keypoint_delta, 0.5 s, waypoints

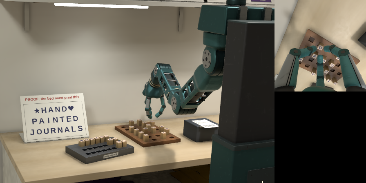R 100 571 2070, 3 99 12, 50 9 -86, 25, tips 0 -21 153, 18 10 153, -18 10 153. Base. Camera 649, 1 22 98, 100 -5 0

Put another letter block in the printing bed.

R500537499501499505504499497t500500500i500500500m500500500 B500500500
